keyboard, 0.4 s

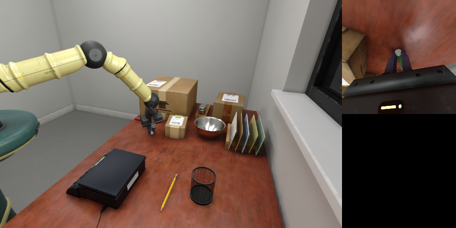R -101 510 864, -6 95 32, -91 8 -40, 14. Camera 527, 1 42 91, 100 -2 0

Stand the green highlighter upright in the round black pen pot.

> d1 s3 x14
